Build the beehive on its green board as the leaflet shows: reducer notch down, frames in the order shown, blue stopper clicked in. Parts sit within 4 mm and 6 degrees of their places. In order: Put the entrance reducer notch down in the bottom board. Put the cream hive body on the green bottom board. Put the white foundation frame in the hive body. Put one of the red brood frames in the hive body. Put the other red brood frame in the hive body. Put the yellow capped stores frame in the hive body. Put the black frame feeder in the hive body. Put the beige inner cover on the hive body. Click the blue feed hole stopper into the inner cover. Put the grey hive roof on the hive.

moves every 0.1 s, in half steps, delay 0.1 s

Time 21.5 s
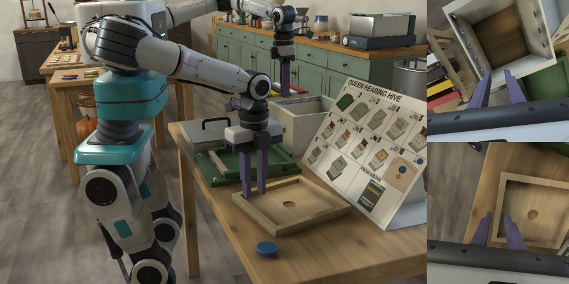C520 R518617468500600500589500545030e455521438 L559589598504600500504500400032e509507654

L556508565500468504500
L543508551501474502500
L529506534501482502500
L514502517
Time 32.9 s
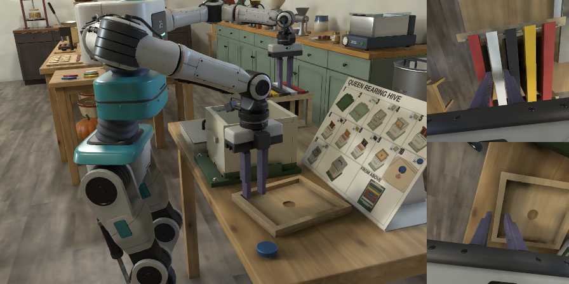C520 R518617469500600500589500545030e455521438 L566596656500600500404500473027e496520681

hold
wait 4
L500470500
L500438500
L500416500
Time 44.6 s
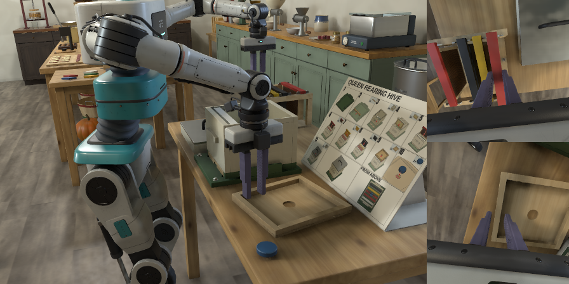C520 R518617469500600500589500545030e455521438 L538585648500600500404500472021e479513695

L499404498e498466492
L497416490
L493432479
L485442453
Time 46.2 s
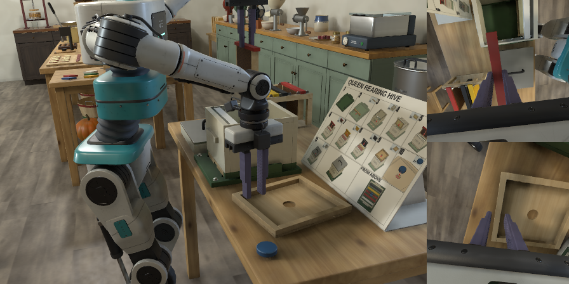C520 R518617468500600500589500545030e455521438 L523545587500600501404500472021e496484657

L476504394
L476510394
L476518397
L478530404
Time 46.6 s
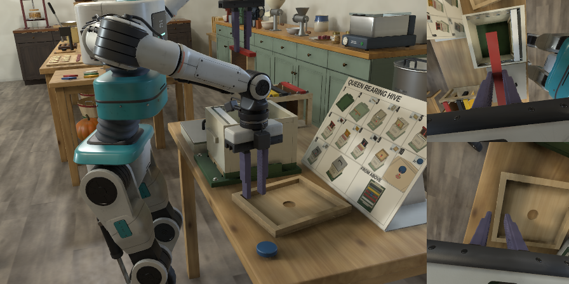C520 R518617469500600500589500545030e455521438 L517545564500600501404500472021e500481636

L481540419
L487544445
L493542472
L497524490
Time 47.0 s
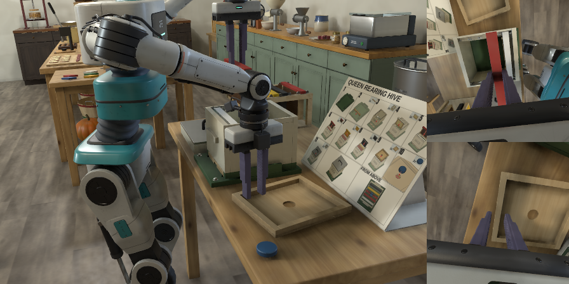C520 R518617468500600500589500545030e455521438 L513554546500600501404500472021e501484620

hold
L501500502
hold
hold
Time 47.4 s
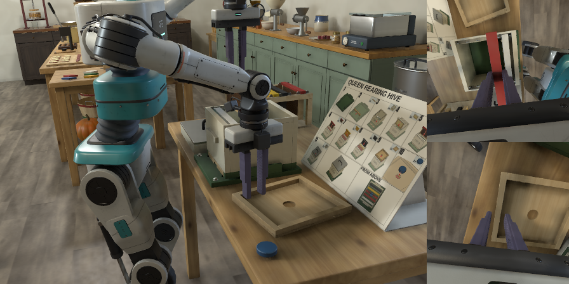C520 R518617469500600500589500545030e455521438 L513557545500600500404500472021e502485619

hold
L500524500e501502497
L500552500
L499568498
L500572500
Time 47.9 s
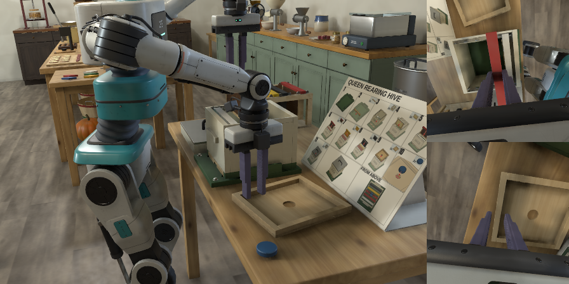C520 R518617468500600500589500545030e455521438 L513562545500600500404500472021e503487619

L500574500
L500572500
L500562500
L500548500
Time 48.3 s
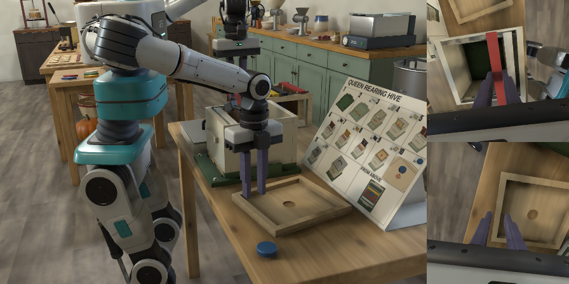C520 R518617469500600500589500545030e455521438 L513577545500600500404500472021e506494617

L500526500
hold
hold
hold
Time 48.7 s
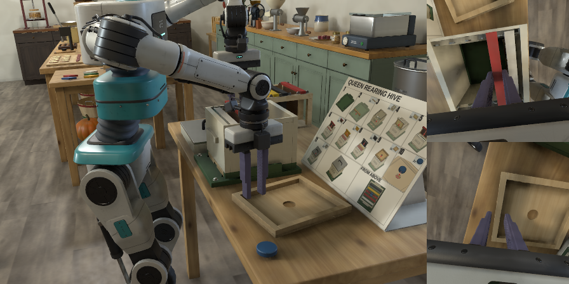C520 R518617468500600500590500545030e455521438 L513585545500600500404500472021e507497617

L498510501
L498520501
L500524500
L500522500
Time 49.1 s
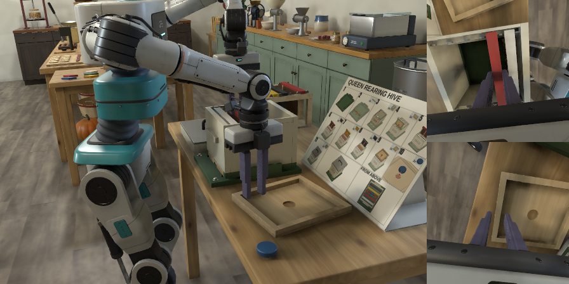C520 R518617468500600500589500545030e455521438 L512588545500600500404500472021e508498616

L500514500
hold
hold
L500500500502500499510
L500500500502500499506
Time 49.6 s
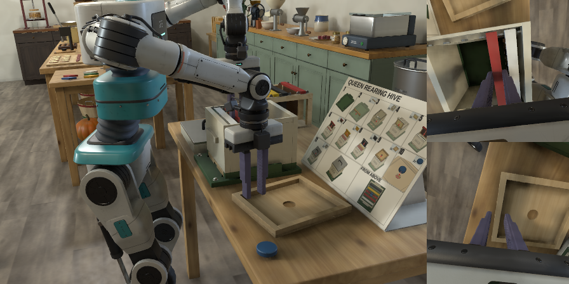C520 R518617469500600500589500545030e455521438 L513591545500600500404500472021e508499616

hold
hold
L501484502
L501456502
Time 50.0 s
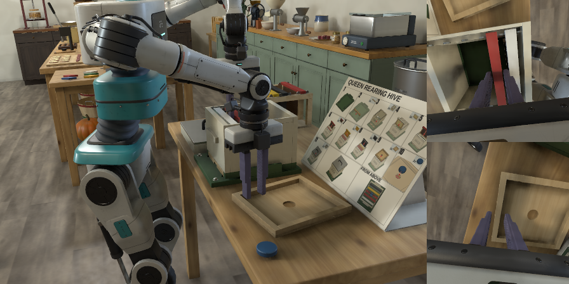C520 R518617468500600500589500545030e455521438 L513591545500600501404501472027e508499615

L507436512
L517428530e490464535
L528436549e493470552
L539452568e496480566
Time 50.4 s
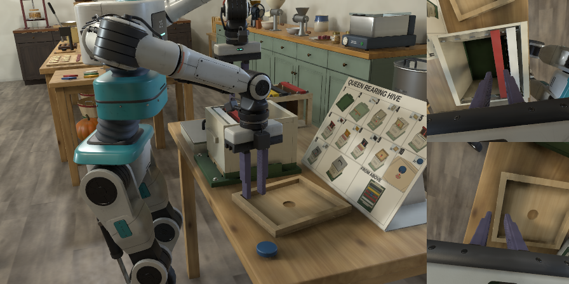C520 R518617468500600500589500545030e455521438 L514578548501600501404501472027e506493620

L546470584e498490577
L551486593501500502500e497500580
L553500594e496508578
L553508594
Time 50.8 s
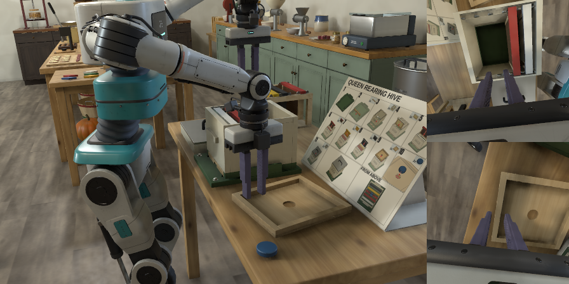C520 R518617469500600500589500545030e455521438 L522571563500600500404500472027e506491637

L552514595
L552516595
L552518595
L553520594
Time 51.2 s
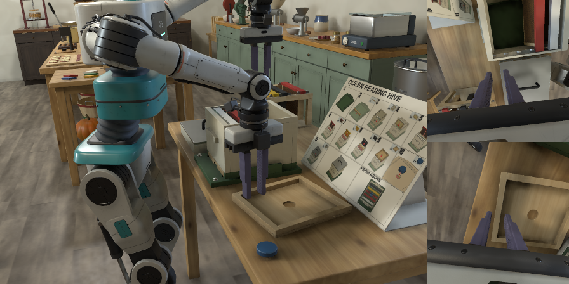C520 R518617469500600500589500545030e455521438 L536573586499600500404500472027e504495653

L551522593e484518553
L551522593e485518546
L551520593e485522543
L552520595e487522537
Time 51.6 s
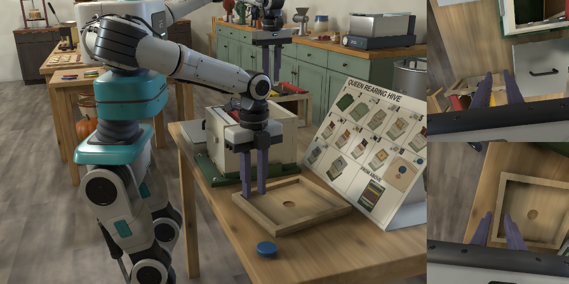C520 R518617469500600500589500545030e455521438 L547578607499600500404500472027e501500665

L552520595e488520532
L551520593e492522526
L552518595e493522520
L552518595e496522514
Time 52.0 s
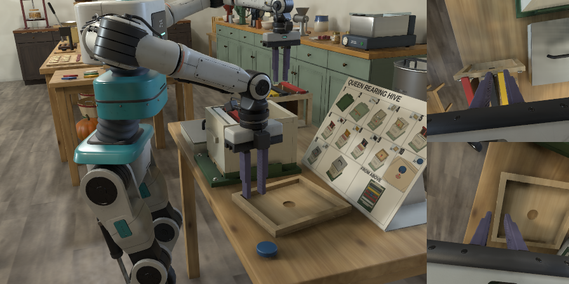C520 R518617469500600500589500545030e455521438 L558582628499600500404499472027e499505672

L552516595499500498500e502524508
L551516593e505522501
L546512584
L535508565
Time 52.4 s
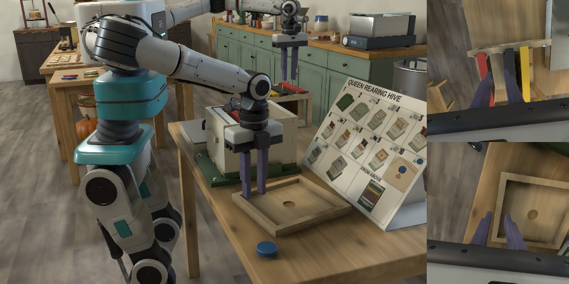C520 R518617469500600500589500545030e455521438 L570586649499600499404499472027e500510674

L521506541
L511502515
L504500502
hold
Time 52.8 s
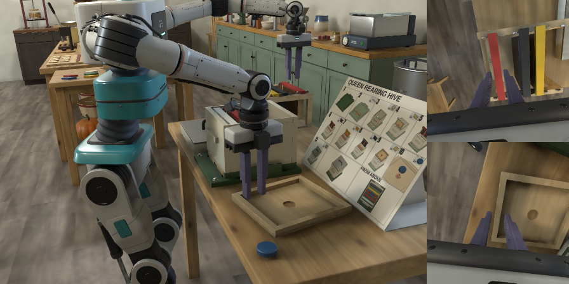C520 R518617469500600500590500545030e455521438 L575588659499600500404499472027e501513672

hold
L502522499
L502544499
L500546500
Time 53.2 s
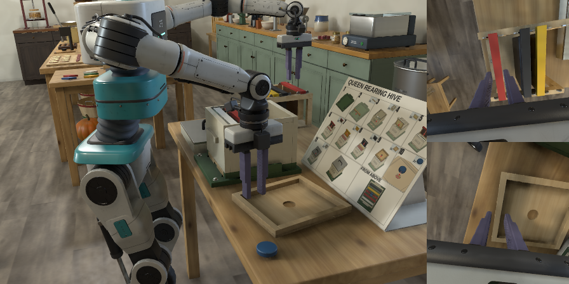C520 R518617468500600500589500545030e455521438 L575589659500600500404500472027e502514672

L500534500
L499518498
hold
L500500500
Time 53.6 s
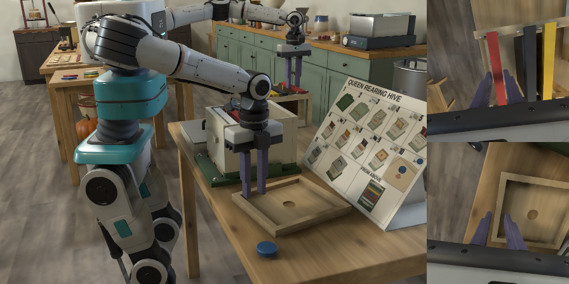C520 R518617469500600500589500545030e455521438 L575597659500600500404500472027e502517672

L501500502500502500473
hold
L499500498500500500500
hold
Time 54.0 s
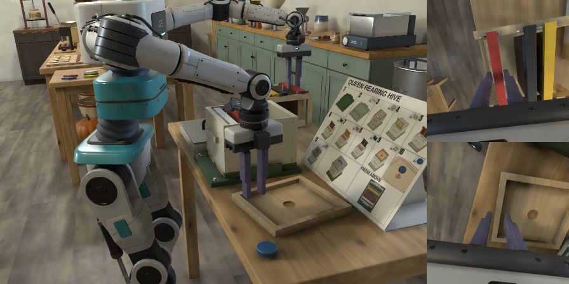C520 R518617469500600500589500545030e455521438 L575597659500600500404500473027e502517672

hold
hold
L500500500
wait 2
L500468500
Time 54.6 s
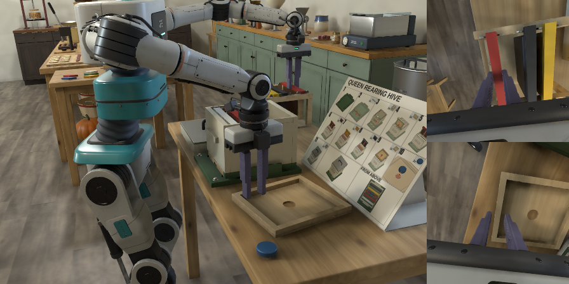C520 R518617468500600500589500545030e455521438 L575597659500600500404500473021e502517672

L500436500
L500412500
L500404500
L502402499
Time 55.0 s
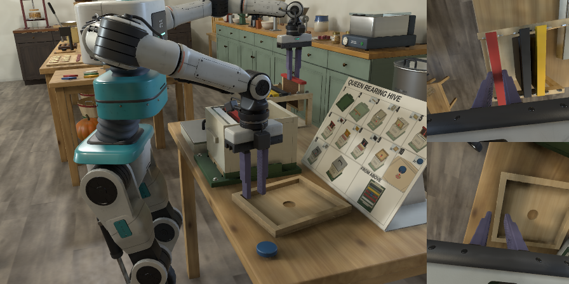C520 R518617468500600500590500545030e455521438 L575585659500600500404500473021e501512672

L498408497
L492426491
L486444480e492466493
L471452457
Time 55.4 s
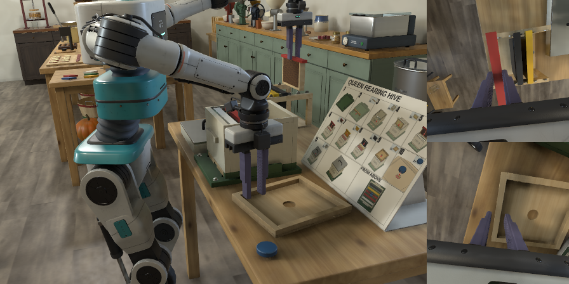C520 R518617468500600500590500545030e455521438 L574566658500600500404500473021e500505670

L457452432
L451454418
L450458413
L450464409
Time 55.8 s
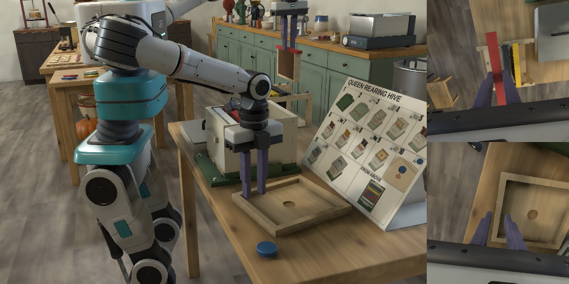C520 R518617469500600500589500545030e455521438 L566555645501600501404501473021e496497671

L451466406
L454472404
L456476403e504470466
L455480401
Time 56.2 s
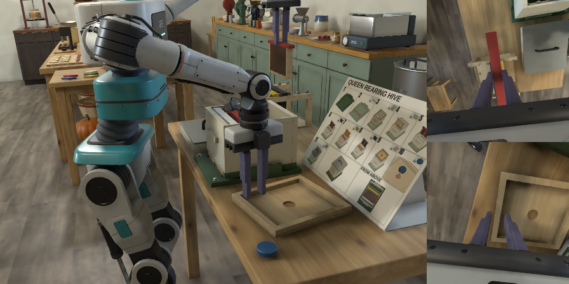C520 R518617469500600500590500545030e455521438 L556548624501600501404501473021e496492668

L457482400
L459488399
L459494399
L458498398
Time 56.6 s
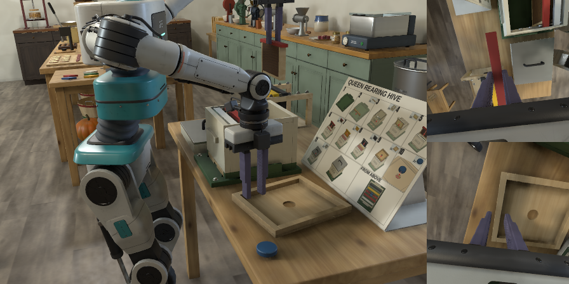C520 R518617469500600500589500545030e455521438 L546544602500600501404500473021e497486658

L458502398500500500500e510482437
L459508399e508484433
L458514402e507490432
L457518400e506496430
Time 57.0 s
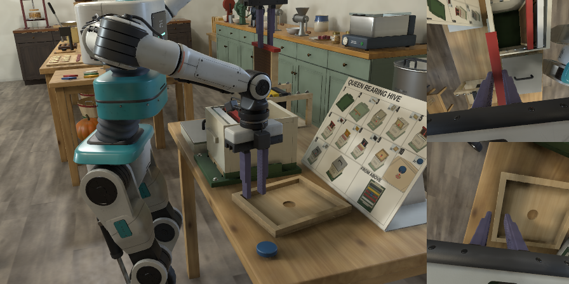C520 R518617469500600500589500545030e455521438 L537545580500600501404501473021e500482644

L458522402e505500428
L457530405e505504428
L457536412e503508432
L466536432e502510446
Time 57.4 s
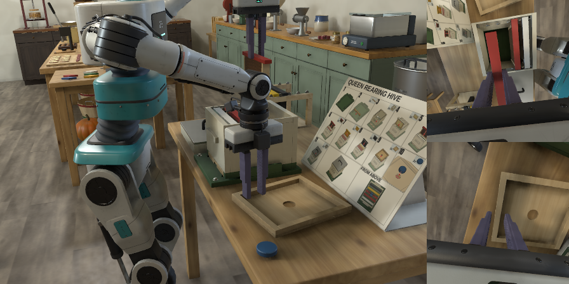C520 R518617468500600500589500545030e455521438 L527550558500600501404500473021e501482628

L477532456
L491520480
L497506495
hold
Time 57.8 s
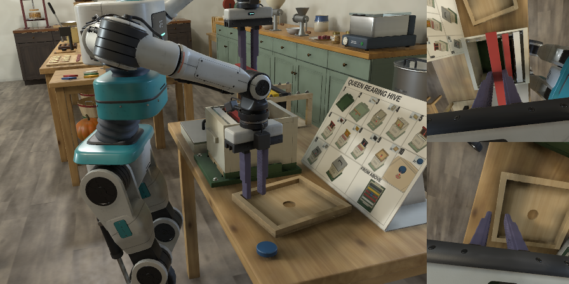C520 R518617468500600500589500545030e455521438 L522557548500600501404500473021e501484619

hold
L501524502
L503552501
L502568499
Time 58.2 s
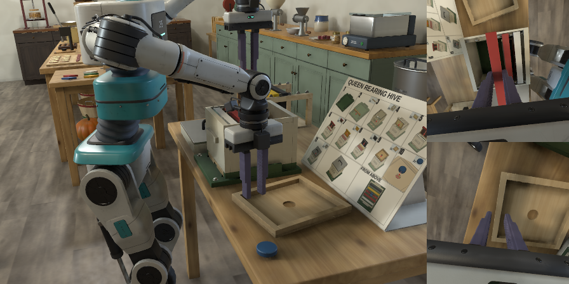C520 R518617468500600500589500545030e455521438 L522561548500600501404500473021e502485619

L500572500
L500572500
L500570500
L500562500
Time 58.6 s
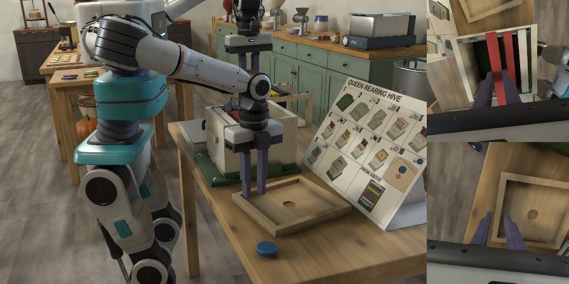C520 R518617469500600500589500545030e455521438 L522577548500600501404500473021e505491619

L500548500
L500524500
hold
hold
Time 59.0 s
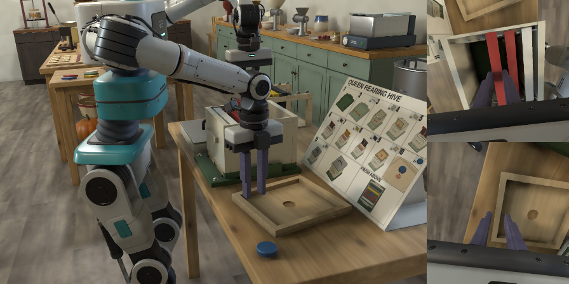C520 R518617468500600500590500545030e455521438 L522585547500600501404500473021e507496618

L500500500
L500500500
L500506500e498496497
L500516500
L500522500
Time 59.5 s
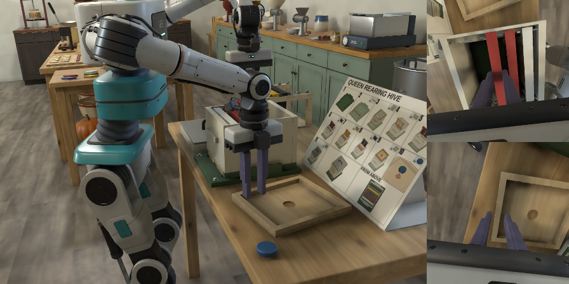C520 R518617469500600500589500545030e455521438 L522586548500600501404500473021e507496617

L498526501
L498520501
hold
hold
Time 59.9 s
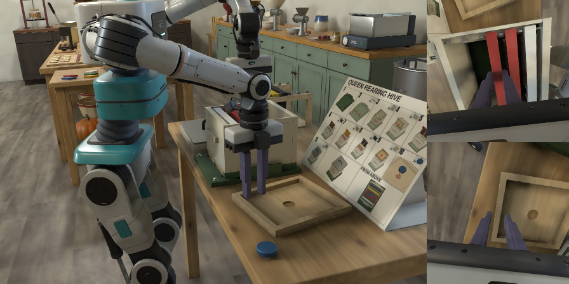C520 R518617469500600500589500545030e455521438 L522591548500600501404500473021e508498617

hold
L500502500500500500510
L500502500500500500506
hold
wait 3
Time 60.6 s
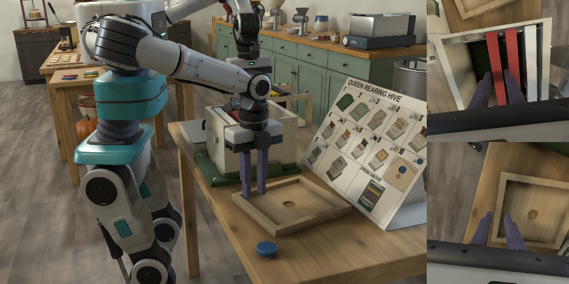C520 R518617469500600500589500545030e455521438 L522591548500600501404500473027e508498617

hold
hold
L500484500
L502456503
L504438516
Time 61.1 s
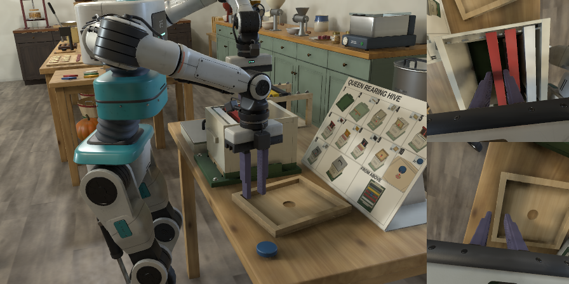C520 R518617468500600500589500545030e455521438 L522588548500600500404500473027e508497617

L508436534
L514446557
L522460579
L528476594
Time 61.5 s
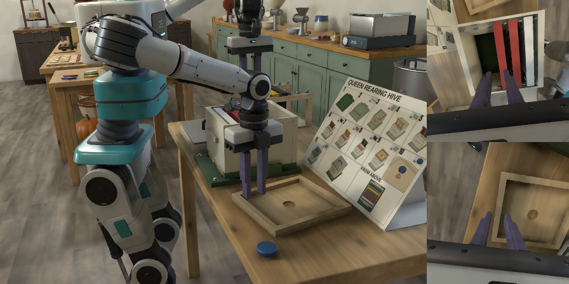C520 R518617468500600500589500545030e455521438 L524575557500600500404500473027e506491626

L530492600e489494587
L529504603e488500583
L530512605e486508584
L528518606e484514581
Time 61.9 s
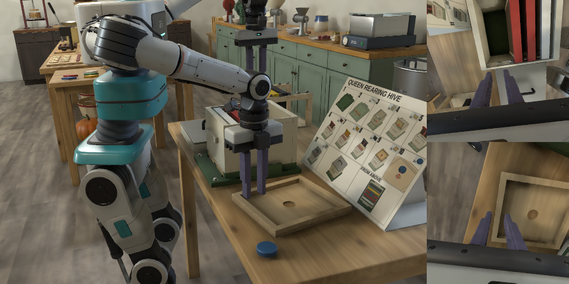C520 R518617468500600500589500545030e455521438 L531574579500600500404500473027e504490645

L527520604e480518578
L527520604e477520573
L525522605e475522569
L525520605e473522566
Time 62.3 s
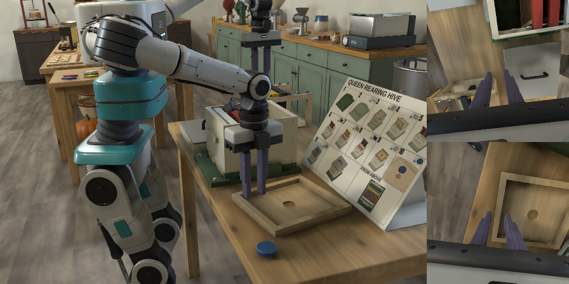C520 R518617468500600500589500545030e455521438 L537579603500600500404500473027e499493663

L524522603e471526562
L524522603e468524557
L523520604e467522551
L523518604
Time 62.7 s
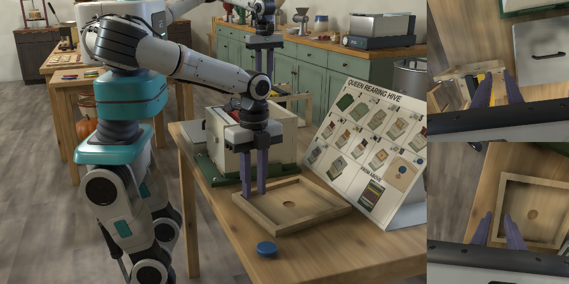C520 R518617468500600500589500545030e455521438 L542583626500600500404500473027e493499678

L523518604
L520516592e474540540
L515512574e480532530
L509508548
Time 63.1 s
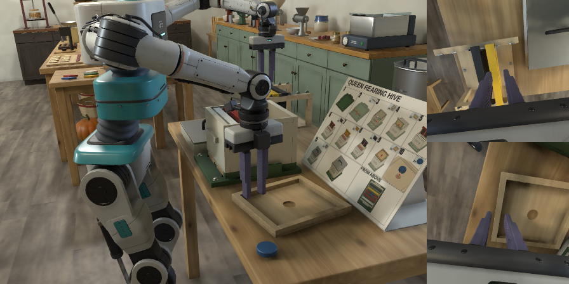C520 R518617469500600500589500545030e455521438 L547587647500600500404500473027e486506688

L504502519
hold
hold
hold
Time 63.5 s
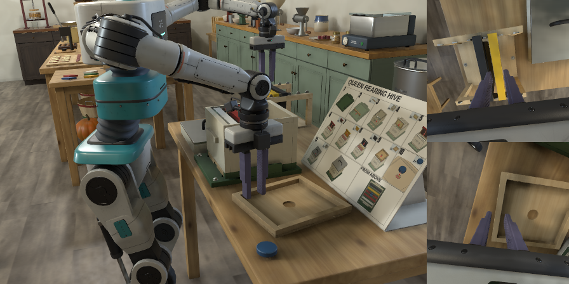C520 R518617468500600500590500545030e455521438 L547588651500600500404500473027e484508690

L500522500
L500544500
L500546500
L502534499
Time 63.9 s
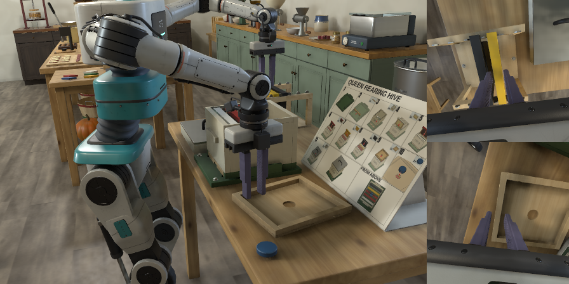C520 R518617469500600500589500545030e455521438 L547594651500600501404500473027e485510690

L500518500
hold
hold
L500500500500500500473
hold
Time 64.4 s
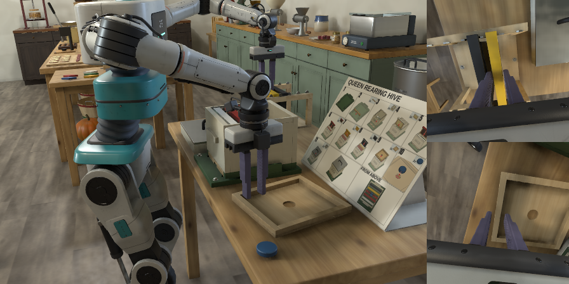C520 R518617469500600500589500545030e455521438 L547597651500600501404500473027e486511689

hold
hold
hold
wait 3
L500470500
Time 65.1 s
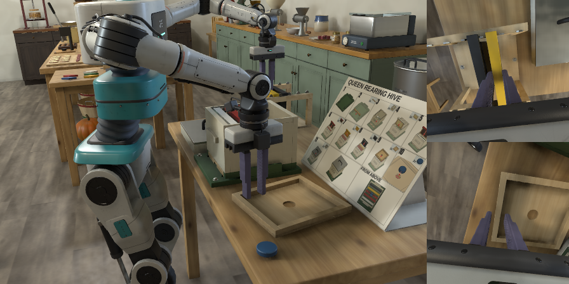C520 R518617469500600500589500545030e455521438 L548597651500600501404500473021e486511689

L500438500
L503412498e488468500
L502402499e489464497
L502398499e491468496
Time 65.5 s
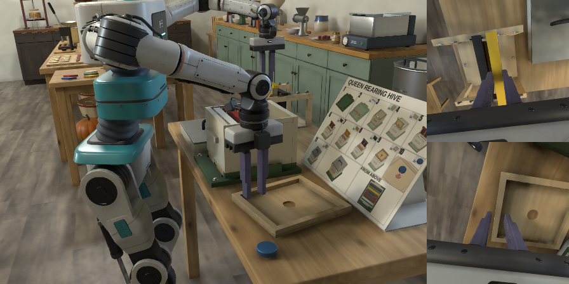C520 R518617469500600500589500545030e455521438 L548586651500600500404500473021e484507690

L499404498e492468493
L498414492e495470491
L494424481e499470487
L490432458
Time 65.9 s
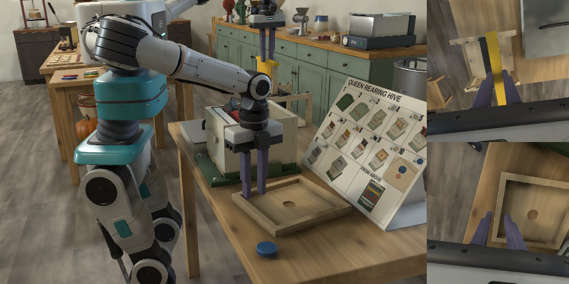C520 R518617469500600500589500545030e455521438 L547565650500600500404500473021e483501688

L485436433
L481444414
L480454405
L482462400e522464450
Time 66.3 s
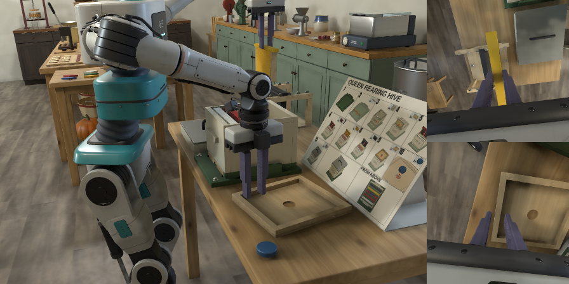C520 R518617469500600500590500545030e455521438 L544552637500600501404500473021e485493682

L483468397e522464446
L483474397e523468443
L483478397e524472438
L483480397e524476433
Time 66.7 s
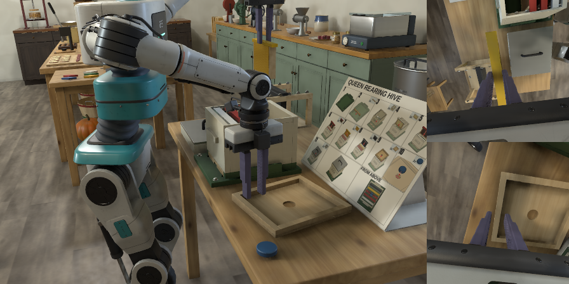C520 R518617469500600500589500545030e455521438 L540545615500600501404500473021e491486670

L484486396e522478430
L485490393e521482424
L483494394e519486420
L486500395e517490417
